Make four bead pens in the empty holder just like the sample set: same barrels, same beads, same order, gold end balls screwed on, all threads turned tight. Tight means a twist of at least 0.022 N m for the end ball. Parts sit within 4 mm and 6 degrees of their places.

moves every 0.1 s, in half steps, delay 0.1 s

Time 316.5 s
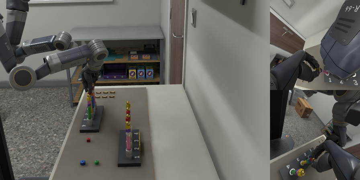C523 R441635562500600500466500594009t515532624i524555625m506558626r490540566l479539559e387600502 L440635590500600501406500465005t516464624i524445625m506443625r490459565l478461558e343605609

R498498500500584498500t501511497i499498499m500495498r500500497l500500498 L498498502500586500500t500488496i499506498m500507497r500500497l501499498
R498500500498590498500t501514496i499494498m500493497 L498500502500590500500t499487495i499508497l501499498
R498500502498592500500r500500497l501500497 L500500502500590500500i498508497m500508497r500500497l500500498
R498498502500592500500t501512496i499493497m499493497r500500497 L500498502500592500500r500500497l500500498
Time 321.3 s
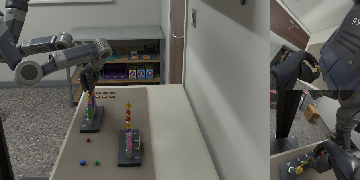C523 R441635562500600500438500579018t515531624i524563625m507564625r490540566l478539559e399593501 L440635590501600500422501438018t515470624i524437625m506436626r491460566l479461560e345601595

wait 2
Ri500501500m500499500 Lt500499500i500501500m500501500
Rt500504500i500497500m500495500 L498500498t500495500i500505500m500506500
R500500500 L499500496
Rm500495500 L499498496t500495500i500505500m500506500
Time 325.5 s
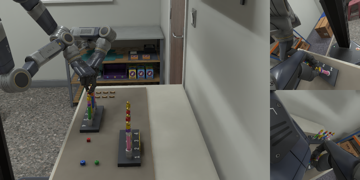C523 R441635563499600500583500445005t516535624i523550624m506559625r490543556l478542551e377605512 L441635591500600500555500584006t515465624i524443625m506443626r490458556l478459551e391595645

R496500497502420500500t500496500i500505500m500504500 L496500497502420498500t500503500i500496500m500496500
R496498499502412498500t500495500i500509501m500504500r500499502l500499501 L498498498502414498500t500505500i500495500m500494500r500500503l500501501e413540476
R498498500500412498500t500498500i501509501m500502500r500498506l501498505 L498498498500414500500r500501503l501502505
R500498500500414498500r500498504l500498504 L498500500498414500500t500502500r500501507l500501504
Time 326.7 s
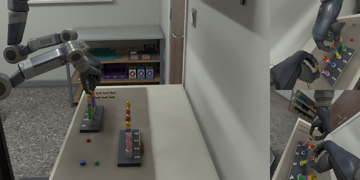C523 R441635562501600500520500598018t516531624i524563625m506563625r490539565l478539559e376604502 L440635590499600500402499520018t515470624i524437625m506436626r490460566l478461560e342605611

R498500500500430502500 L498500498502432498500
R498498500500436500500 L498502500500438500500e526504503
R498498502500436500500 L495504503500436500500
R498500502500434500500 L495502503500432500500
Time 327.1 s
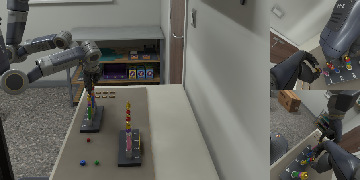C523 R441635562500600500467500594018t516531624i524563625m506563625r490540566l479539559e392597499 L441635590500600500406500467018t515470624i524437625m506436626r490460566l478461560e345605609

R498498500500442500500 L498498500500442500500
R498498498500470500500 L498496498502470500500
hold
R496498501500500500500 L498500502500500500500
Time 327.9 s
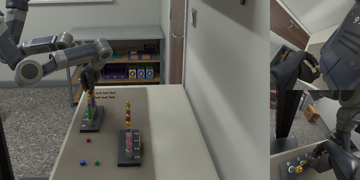C523 R441635562500600500438500578018t516531624i524563625m506563625r490540566l479539559e399592500 L441635590500600500422500438018t515470624i524437625m506436626r490460566l478461560e346602596

hold
R496498497t499501500m500498500 L498498502t500499500i499502500m500502500
R495498493t499504500i500496500m500495500 L500498502t500495500i499506500m500506500
Rm500495500
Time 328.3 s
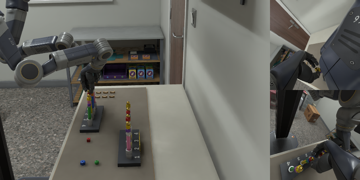C523 R441635562500600500438500578017t515531624i524563625m506562625r490540566l479539559e399593500 L441635590500600500422500438017t515469624i524437626m506437626r490460566l478461560e346602596

R498500500500502500500t500504500i500496500m500495500 L498500502500504500500t500495500i500506500m500506500
R499500504500514500500t500504500i500496500m500495500 L496500501500514500500t500496500i500506500m500506500
R499500508500530500500t500504500i500496500m500495500 L494500499500528500500t500501500i500506500m500501500
R497500506500548500500t500499500i500496500m500499500 L494502501500546500500t500499500m500502499
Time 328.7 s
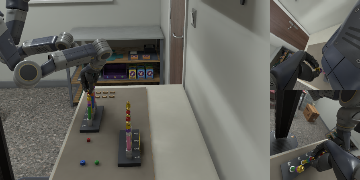C523 R441635562500600500444500583008t515535624i524559625m506557626r490540566l479539559e396594499 L441635590500600500417500444007t515466625i524445626m506443626r490460566l478461560e345603601

R497500504498560500500t501503499i499499500m500498499 L496500501498562500500t500492498i500502499m500504498r500500499e490514565
R498500502498570500500t501510497i499498499m500496498r500500498l500500498 L500498500498572500500t501486496i499502498m499506497r500500497l501500498e476502528
R498500500500582500500t502516495i499496498m499494497r500500497 L498498500500580500500t501483494i499504497m499508496
R498500500500590500500i499495498m499494497l501500497 L498498502500588500500r500500497l501499497
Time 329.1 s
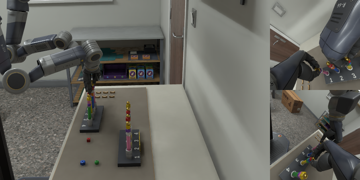C523 R441635562500600499490500600006t515536624i524558625m507556626r490540565l479539559e380602501 L440635590499600500400499490005t516464625i524447625m506443626r490460564l479461559e342605611

R498498502500590500500i499493497m499492496r500500497 L498498502500592500500i499506498m500510496r500500497l501499497
R498498502500590498500r500500497l501501497 L499498504500592498500
R500500502498592498500m500493497 L499500504498592500500t499487496r500500497l500500498
R498500502498592500500i498493498r500500497l500500498 L498500502498592500500i499504498r500500497l500500498
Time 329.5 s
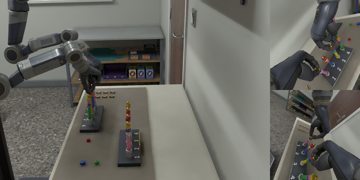C523 R441635562500600500557500582004t515537624i524557625m506554625r490540561l479539555e359607511 L441635590500600501417500556003t516463624i524448625m506443626r490460561l479460555e350607619

R498500502498588500500m500495498r500500497l500500498 L498500502500592500500
R498500502498586500500 L498500500502590502500t500485495i499503499m499510495r500499497l500499498e591488590
R498500502498586500500 L496502501502586502500
R498500502500584500500r499501498l500501498 L495502503500584502500
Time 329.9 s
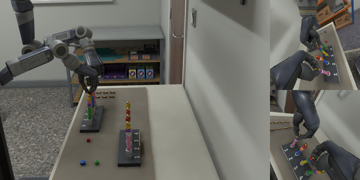C523 R441635562499600500596501528004t515537624i524558625m506554625r491540558l479540553e354607513 L441634590501600501472500596003t516463624i524448625m506443626r490459558l479460553e368605636

R498500500498584500500 L496502501500586502500t499486495r499499499l500499498e599460567
R498500500498588500500 L496502501502588502500
R500500500498590500500t500513495i498492497r500502499l500501499 L497502504502588502500
R500498500500588500500 L498500502500586502500r500499499
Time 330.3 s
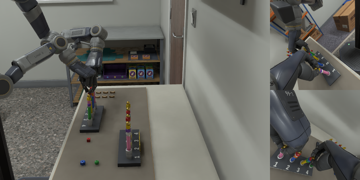C523 R441635562500600500593500464004t515537624i524558625m506554625r490541557l479541551e374605511 L441635590501600500537499593003t516463624i524448625m506443626r490458557l478459551e389595646

R498498500500558500500 L498500502500556500500
L498498500500520500500
hold
R496498499500500502500
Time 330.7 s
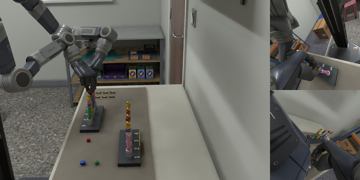C523 R441635562501600500575500434004t515538624i524558625m506554625r490542556l478541551e381604514 L441635590500600500566500575003t516463624i524448625m506443626r490458556l478459551e397591646

R498498500
L498500500
Rt501510497i499494498m500496498r500501500 Lt498489496i499503499m500509496
R498500500500496500500t500504499i500498499m500498499 L498500500500496500500t499496499i500501500m500503499
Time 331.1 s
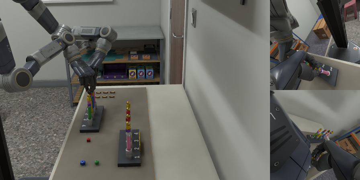C523 R441635562500600500575500434004t515538624i524558625m506554625r490542556l478541551e382603515 L441635590500600500566500576003t516463624i524448625m506443626r490458556l478459551e396591646

R496500499500492500500t500499500i500501500m500501500r500499500 L498500500500492500500t500501500i500499500m500499500
R496498499500478500500t500498500i500502500m500502500r500499500e488502486 L496500499500480500500t500502500i500498500m500498500
R498498500500462500500t500497500i499503500m500503500 L496498499500462500500t500503500i500496500m500497500
R498502498500440500500t500496500i500504500m500504500 L498498500500438498500t500504500i500495500m500496500
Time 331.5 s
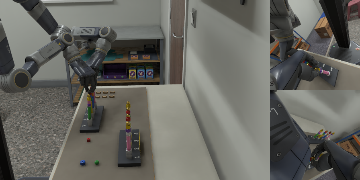C523 R441635563500600500583500444008t515535624i524560625m506556625r490542556l478541551e378604512 L441635590500600500556500583007t516466625i524446625m506441626r490458556l478459551e392594646

R496502499500420500500t500495500i500504500m500508500r500498502l501498502 L498498500502420498500t500505500i500492500m500495499r500502503l501502502
R494498499502412500500t500497500i500502500m500506500r500499506l500498505 L496498499500414500500t500503500i500493500m500497499r500502506l500502505e413540477
R496496499502414498500r500499506 L498498500500414500500r500502506l500501504
R500496498501414496500 L498500498500416500500r500500503l500499504
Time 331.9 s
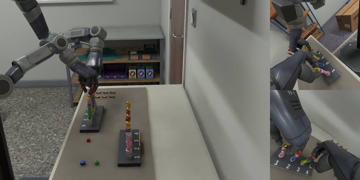C523 R440635562498600500600502501018t515531624i524563625m506563625r490540560l478539554e357607512 L440635591500600500499500600018t516470625i524438625m506436626r490460560l478461554e372603641

R502498498500414498500r500500502l500500502 L498500498500416500500r500500502l501500504
R502500498500414498500r500500502 L500500500500414498500t499499500r500500502l501501504
R500500498502412498500l501500502 L500498500502412498500
R498498498502410500500r500500502 L498498498502412500500r500500502
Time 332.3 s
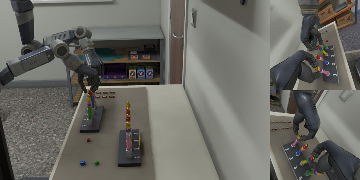C523 R441635563500600499579500562018t515531624i524563625m506564625r490540563l478539557e357607512 L441635591500600500438500578018t515470625i524437625m506436626r490460563l479461559e353607622

R496498497500408500500r500500502l501500502 L496500497500412500500r500500502
R498500500500408500500l500500502e592482446 L496502499502410500500r500500502e449486437
R498500500500410502500 L496502499502410500500
R498500498500410502500r500500501 L498500498502412500500e485490461
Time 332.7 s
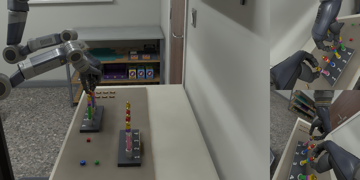C523 R441635562501600500521500598018t515531624i524563625m506564625r490540565l479539559e376604502 L440635591499600500402499520018t515469625i524437625m506436626r490460566l479461559e341604608

R498500500502410502500 L496502497502412500500
R498500500500410500500 L498502500502410500500
R498498502500410500500 L498500500502412498500
R498498502500438500500 L498498500502438498500
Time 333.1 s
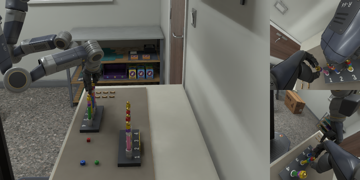C523 R441635562501600500454500589018t515531624i524563625m506564625r490540566l479539559e397594499 L441635590499600500411499454018t515469625i524437625m506436626r490460566l479461559e342600594

R498498500500476500500 L498498500
L496500501500496500500
R496498501500500500500
R498498502t500501500i500498500m500499500 Lt500498500i500501500m500502500
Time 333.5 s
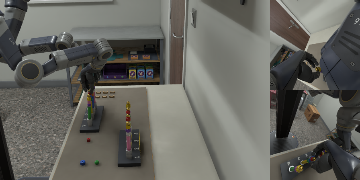C523 R441635562500600500438500578018t515531624i524563625m506564625r490540566l479539559e400592499 L441635590500600500422500438018t515469625i524437625m506436626r490460566l479461559e343599590

R502500502t500504500i500495500m500495500 Lt500494500i500504500m500505500
R503500505i500495500 L498502502m500505500
R501500504t500504500i500495500m500495500 Lt500495500i500504500m500506500
R500500502500502500500t500504500i500495500m500495500 L496500501500502500500t500495500i500505500m500506500
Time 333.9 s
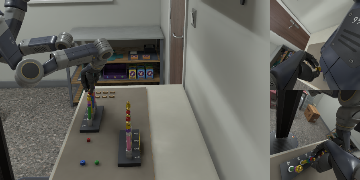C523 R442635563500600500438500578010t515534624i524559625m506559625r490540566l479539559e401592500 L441635590500600500422500438009t515465625i524440625m506441626r490460566l479461559e343599590

R496500501500510500500i500495500m500495500 L498498502500510500500t500500499i500499500m500506500
R492500500500524500500t500499500m501500500 L502500500500524500500t500498499i500501500m500501499
R492500500500550500500t501505499i499498499m500498499r500500499 L500502500500550500500t501492497i499503499m500503498r500500499
R496500499500576500500t501511496i499497498m500496497r500500497l500500498e425538490 L498502502500576500500t501486496i499506498m500504497r500500497l500500498
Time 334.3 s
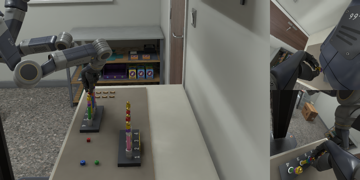C523 R441635563500600500450500586008t515533625i524555626m506557626r490540566l479539559e394595499 L441635590500600500414500449007t515465625i524441626m506445626r490460566l479461559e342602597

R498500502500588500500t502516494i498495497m499493496l501500497 L498498502500588500500t501488496l501500497e495520580
R498500502498590500500r500500497 L498498500500592500500t501488497i498507498r500500497
R498498502498592500500t501513496i498493498m500493497r500500497l501501497 L498498500500592500500t501488496i498509497r500500497l501499497
R500498502500592500500 L500498500500592500500t500486496i498510497m500503499r500500497
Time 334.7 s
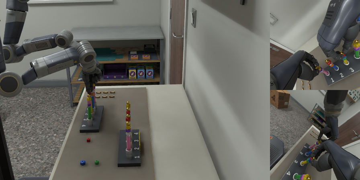C523 R441635563500600500514500599005t516537623i523556625m506556625r490540563l479539557e373604503 L441635590500600501401500514003t515462624i524440626m506447624r490460563l479461557e343605612

R500498500500592498500r500500497l500500498 L500500500498592500500t501487495i498511496r500500497l500500498
R498500500498592500500r500500497l500500498 L498500500498592502500r500500497l500500498
R498500500498590500500 L496500501500592502500t501487495i498512496l500500498
R498500502498588500500i499493497r500501497l500501498 L496500501500590500500m500500501r500499498l500499498e584494593
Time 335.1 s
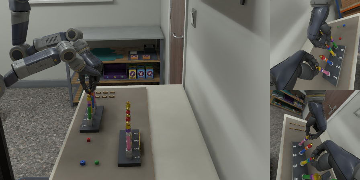C523 R441635563499600500575500566005t515536624i523555626m507556625r491540559l479540554e355607513 L441635590500600501433500574001t515461624i524440626m506449623r490460559l479460554e356607626

R498500502498586500500 L496500499500588502500
R498500500498584500500 L496500501500586502500
R498500500498584500500i499494498r499501499l500501499 L496500499500586502500i497512496m500498501r499499499l500499499
R498500500498586500500 L496502499500586502500
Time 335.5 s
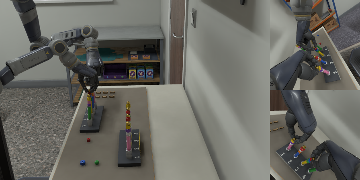C523 R441635563499600501600501507005t515536624i524555625m507556625r491541557l479541552e359607511 L441635591501600501494499600001t514460624i525440626m506449624r490459558l479460552e376601643

R498500500498590500500 L496502499500588502500
R498500498498592500500t501514495r500501499l500500499 L498500500500590502500t503487496r500499499l500499499
R498498500498578500500 L498500500500576500500
R498498502498542502500 L498500500500540500500
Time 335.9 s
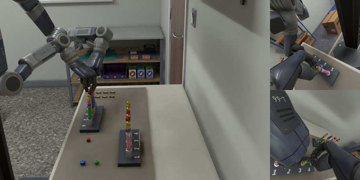C523 R441635563501600501582500443005t515536624i524555625m507556625r490542556l478542551e380604513 L441635590500600500557500582001t515460624i524440626m506449624r490458557l478458551e396592647

hold
hold
Li498514495m500498501r500499499
hold
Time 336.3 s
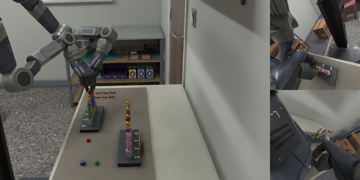C523 R441635563500600500575500434005t515536624i524555625m507557625r490543556l478542551e382603514 L441635590500600500566500576001t515460624i524439626m506449624r490458556l478458551e397591646

Rt501512496i499495498m499494497 Lt501489496i498512496r500499500
R500498500500498500500t501505498i499498499m500497499 L498500500500498500500t501496498i498505498m500499500
R498498500500494500500t500499500i500501500m500501500 L496500499500494500500t500501500i499499500r500501500
R498498500500480500500t500498500i500502500m500502500 L496500499500480500500t500502500i499498500m500498500r500501500
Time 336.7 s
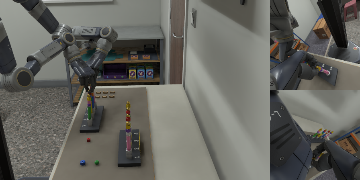C523 R441635563500600500576500435006t515536624i524555625m506557625r490543556l478542551e382603514 L441635590500600500564500577002t515461624i525439626m506449624r490457556l478458551e396591646

R498498500500462500500t500497500i500503500m500503500e470508476 L498500500500464500500t500503500i500496500m500496500
R496500497502438500500t500496500i500504500m500504500 L498500500500440498500t500504500i500496500m500495501
R496502497502418500500t500496500i500507500m500505500r500500503l500499503 L496500499500418498500t501508500i500494499m500489501r500502502l500502503
R496500499500412500500t500498500m500503500r500499504 L496498499500410500500t501508500i499497499m501488502r500501506l500501503
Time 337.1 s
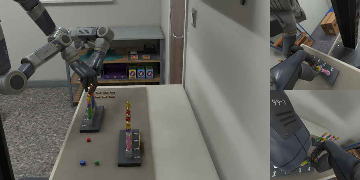C523 R441635563499600500595501467013t514532624i524559625m507561625r490543556l478542551e368606509 L441635591500600500533500594010t514465624i524435626m506445624r490458556l478458551e383599645

R496496501500414498500r500498507l501498506 L498498498500414500500t500504500i500501499m500493501r500501505l501502506
R500496500502416498500 L500498498500416498500t500501500i500504500r500500504l500500504
R500500498502416498500i499500500r500500504l500500503 L500498500500418498500m500501500l500500503
R500500498500414498500r500500502l500500502 L500500500500416500500r500500502l500500502
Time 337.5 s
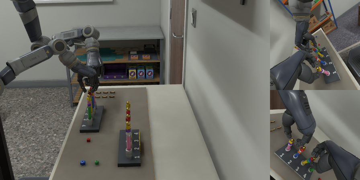C523 R441635563499600500595501532018t514530624i524563625m506563625r490541563l479539557e354607514 L441635591500600500467500595019t515470624i524435625m506436625r490460562l478460556e362606633

R500498498500410498500r500500502l500500502 L498500498500410500500r500500502
R498500498500406500500 L498500498502406500500r500500502
R496500497502404500500r500500502e586488443 L496500497502406500500r500500502l501500501e433488422
R498500498502402500500 L496500497502406500500r500500502
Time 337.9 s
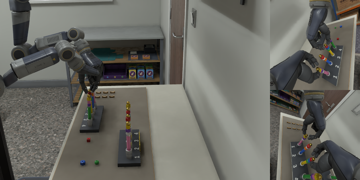C523 R441635563500600500553500585018t515530624i523563625m506563625r490541565l478539559e366606506 L441635591499600500414500551018t515470624i524437625m506437625r490460564l478460558e346606614

R498500498500402500500 L498498500502406498500e468488453
R498500502500402502500 L498500500502406498500l500501501e487490459
R498500500500404502500 L496502499502404500500e504488446
R498498500500416502500 L498500500502416500500
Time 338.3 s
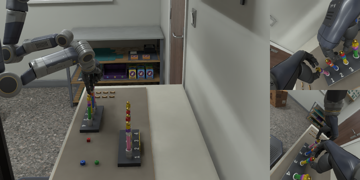C523 R441635563500600500481500598018t515530624i523563625m506563625r490541566l478539559e390597496 L441635591500600500402500481018t515470624i524437625m506437625r490460566l479460559e342603603

R498496500500452500500 L500498498502454498500
hold
R496498501500498500500 L494502501500500500500
L494500501500500500500
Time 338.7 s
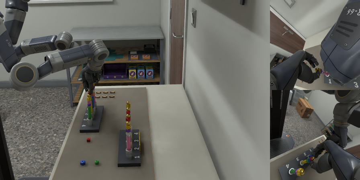C523 R441635563500600500453500588018t515530624i523563625m506563625r490541566l478539559e396593497 L441635590500600500412500453018t515470624i524437625m506437625r490460566l479461560e342601597

R498500502 L498500502
hold
hold
hold
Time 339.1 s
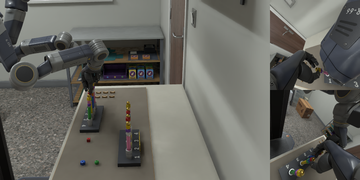C523 R441635563500600500453500588018t515530624i523563625m506563625r490541566l478539559e396593497 L441635590500600500412500453018t515470624i524437625m506437625r490460566l479461560e343601597

R496498501 L496498501
hold
L496500501
R498500502
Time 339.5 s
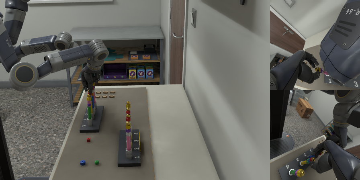C523 R441635563500600500453500588018t515530624i523563625m506563625r490541566l478539559e396594497 L441635590500600500412500453018t515470624i524437625m506437625r490460566l479461560e342601597

hold
Rt500501500i500499500m500498500 Lt500499500i500502500m500501500
Rt500504500i500496500m500495500 Lt500496500i500505500m500504500
R500498500m500495500 L496498501
Rt500504500i500496500m500495500 L494498499t500496500i500505500m500504500
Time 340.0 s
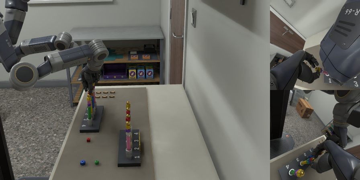C523 R441635563500600500453500588014t515532624i523561625m507560625r490541566l478539559e396594497 L441635590500600500412500453014t515468624i524440625m506439625r490460566l479461560e342601597

R500498500500502500500t500504500i500495500m500495500 L496498499500502500500t500496500i500505500m500504500
R496498499500512500500t500504500m500494500 L498500502500512500500i500505500m500504500
R494500501500524500500t500499500i500495500m500500499 L499500506500524500500t500501500i500506500m500505500
R494500501500544500500t501503499i500499500m500498499 L497500504500544500500i499500500m500505500
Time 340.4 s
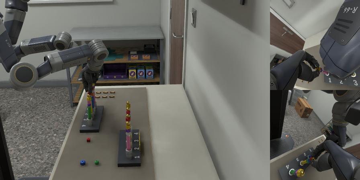C523 R441635563500600500458500591007t515534625i524557626m507556626r490541566l478539559e393595496 L440635590500600500409500459007t515466625i524444626m506443625r490460566l479461560e342603601

R496500501498564500500t501509497i499498499m499496498r500500498l501500499 L498500502500564500500t500494498i499503498m500501499
R496500501500574500500t502515495i499497498m499493497r500500497l501500497 L498500502500574500500t501486496i498504497m500501498r500500498l500500498e497508538
R498500502500576500500t503516495i499495497m499492496 L498498502500576500500t501482495i498508497m500502498r500500497l501500497
R498498500500576500500r500500497 L498498500500576500500i498510497m500503498
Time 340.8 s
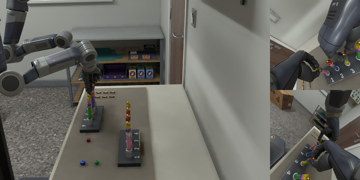C523 R440635563500600500506500600005t514536624i523556625m506556626r490541564l479539557e376603500 L440635591500600501400500506006t516465624i524443626m506445624r490460565l478461559e341605610

R498498500500576500500t503514496i499494498r500500497l500500498 L500498500498578500500t500490497i498510497m500502499r500500497l501499497
R498498502498576500500l500500498 L498500500498578502500t499492497r500500497
R497498504498576500500t503513496r500500497l500501498 L498500500500578500500t498491497l500500498
R498498502498578498500 L498500500500578500500t498489496i497510496r500500497l500500498
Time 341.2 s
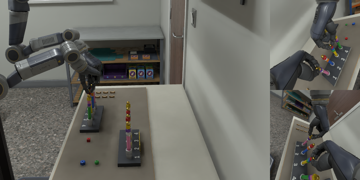C523 R440635563499600500560500580004t513537624i524556625m506555625r490540561l479540555e359607511 L441635591500600500420500560004t517464624i525443626m506447623r490460561l479460555e350607620

R498500502498578498500r500501497l500501498 L496500499500578500500t498487495i497511496l500500498
R498500502498576500500 L496500499500576500500r500499497l500499498e575490579
R498498502500574500500 L498500500498576502500l500499498
R498498502500552498500r499501498l500501498 L498498502498554502500t497487496
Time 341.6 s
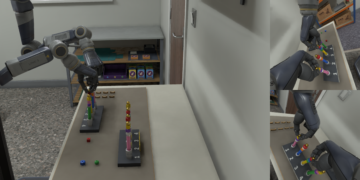C523 R440635563499600500595500533004t512537624i524556625m506555625r490541558l479541553e353607514 L441635591501600501467499594003t517463624i524443626m506447623r490459558l479460553e367605636

R498498502498522498500 Lr499499499
L496498497500504500500
Lr499499499l500499499
hold
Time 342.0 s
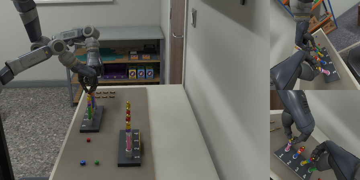C523 R440635563501600500599499516004t511537624i524556625m506555625r490542556l478542551e354607513 L441635591500600500484500599004t517463624i524443626m506446624r490458557l478459552e370604639

hold
Lt496487495r500499499
hold
hold
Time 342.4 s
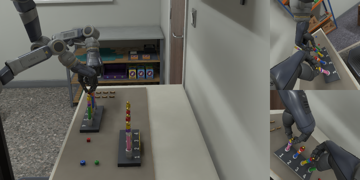C523 R440635563500600500599500517004t511537624i524556625m506555625r490542556l478542551e354607513 L441635591500600500484500599004t517463624i524443626m506446624r490458556l478458551e370604639

R498500500500498500500t504509498i499496499m500495498 L496498497500496500500t497492497i499507497
R498500500500492500500t501502500i500499500m500499500 L496498497500492500500t500498499i500502499
R496500499500476500500t500499500i500501500m500501500 L496500499500478500500t500501500i500499500m500499500
R496500499500460502500t500498500i500503500m500503500 L498500500500460500500t500502500i500497500m500497500
